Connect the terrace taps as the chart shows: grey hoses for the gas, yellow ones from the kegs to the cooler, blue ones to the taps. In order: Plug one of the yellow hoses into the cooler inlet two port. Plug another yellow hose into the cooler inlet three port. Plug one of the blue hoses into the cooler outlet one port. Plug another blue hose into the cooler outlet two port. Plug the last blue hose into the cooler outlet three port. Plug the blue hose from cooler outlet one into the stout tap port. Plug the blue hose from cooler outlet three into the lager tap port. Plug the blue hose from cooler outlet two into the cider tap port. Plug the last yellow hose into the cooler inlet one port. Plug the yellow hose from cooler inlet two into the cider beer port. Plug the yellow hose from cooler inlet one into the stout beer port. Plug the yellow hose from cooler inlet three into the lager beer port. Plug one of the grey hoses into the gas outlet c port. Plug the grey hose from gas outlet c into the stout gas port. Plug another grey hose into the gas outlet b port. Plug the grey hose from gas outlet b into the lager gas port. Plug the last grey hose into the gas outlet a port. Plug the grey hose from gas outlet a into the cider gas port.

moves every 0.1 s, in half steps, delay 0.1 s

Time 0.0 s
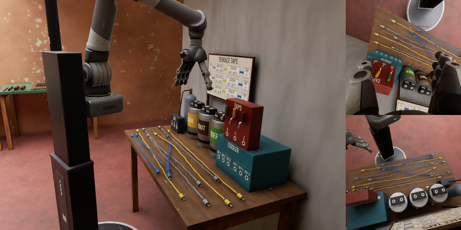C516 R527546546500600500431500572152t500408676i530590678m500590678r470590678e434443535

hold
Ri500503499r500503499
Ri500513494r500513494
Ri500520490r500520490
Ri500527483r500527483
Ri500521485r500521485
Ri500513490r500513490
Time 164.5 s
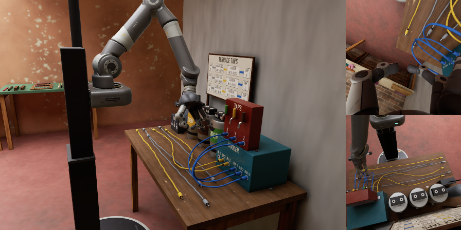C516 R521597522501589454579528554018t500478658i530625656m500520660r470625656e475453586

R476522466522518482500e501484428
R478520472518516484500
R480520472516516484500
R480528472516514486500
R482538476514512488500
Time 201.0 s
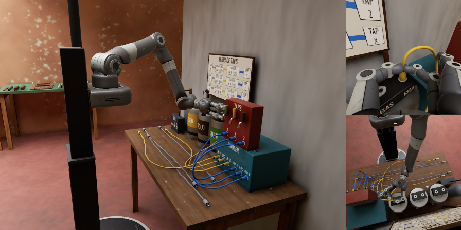C516 R585595613597509477476504403000t500489657i530594677m500506660r470594677e474500633

R500504500
R500502500
hold
hold
R496504500t500514491i500503498m500477483r500504498
R488502502t500505496i500515492m500490492r500515492
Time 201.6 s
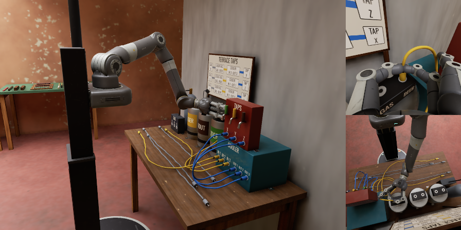C516 R585595613597510477476503403000t500489657i530594677m500506660r470594677e474499633

R468494508t500494500i500517491m500507498r500522487
R442484513t500490501i500521487m500513500r500521486
R412468523t500491500i500515489m500512499r500516489e450452511
R396464533502502504500t500494500i500510492m500508501r500511492
R393488547510508514500i500505496m500502501
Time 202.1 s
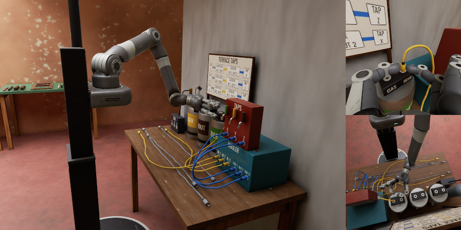C516 R570590617597511477477503403017t500479658i530619662m500519660r470621660e467493635

R397514559518516522500i500505496
R399530567520518528500i500504496
R401538573522518530500e488458480
R401540573524518532500i500503497e498466478
R401540573524518534500e500474482
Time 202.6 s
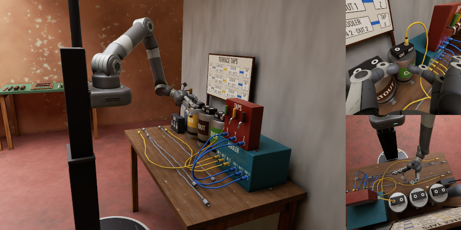C516 R542596634588537469462512408019t500478657i530621660m500519660r470623658e457478633

R401542573524518534500e504482484
R401542575524518534500e510490486
R401542573524518534500e514496490
R403542571524516534500e518502492
R403546571524516534500e522508494
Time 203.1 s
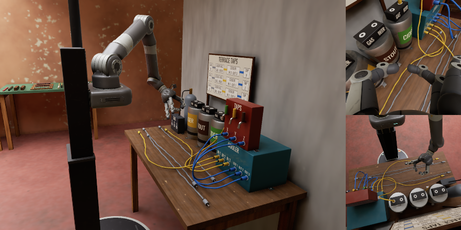C516 R511609655564570468442517420019t500478657i530622659m500519660r470623658e458475629

R403548571524518534500e524516498
R405548571524516534500e526520500
R407548569524516532500e530526500
R405550569524516532500
R405552569524516534500
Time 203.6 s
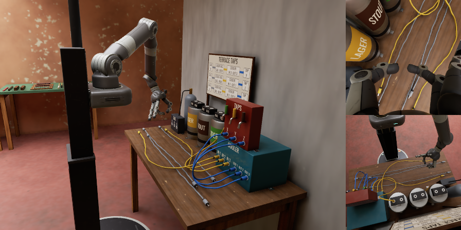C516 R487621672539589475427513433019t500478657i530622659m500519660r470623658e463480630

R405554567524516534500
R407554567526516532500
R407554567526516532500
R405556567526516532500
R407556567524516532500
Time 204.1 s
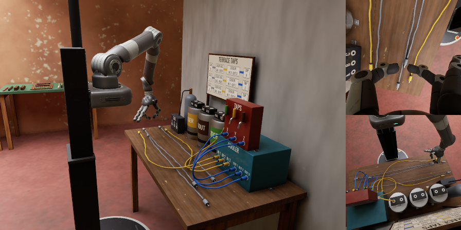C516 R460636691509599491415503447019t500478657i530622659m500519660r470623658e469492633

R411556565524516532500
R423558555522514528500
R441558541518510522500
R466550526512506512500
R490540510
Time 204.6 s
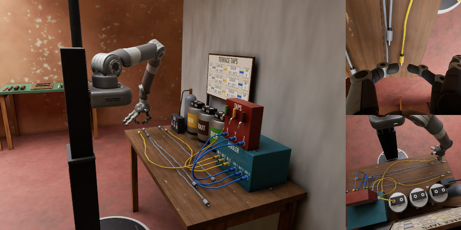C516 R439652705486599508410490458019t500478657i530622659m500519660r470623658e473510637

R498524502504500502500
hold
hold
R500500502
hold
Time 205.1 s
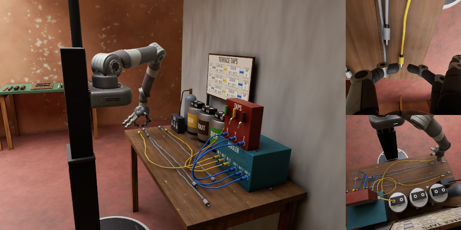C516 R439656706485598510410490458019t500478657i530622659m500519660r470623658e473515638

R500500500
R500502498
R500512500
R498524500500502500500
R498542502502502498500
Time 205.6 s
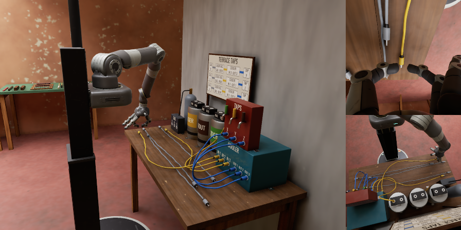C516 R439658706485598510410490458019t500478657i530622659m500519660r470623658e473516638

R498556502502502496500
R498552500
R498542500502500498500
R500532500
R500522500
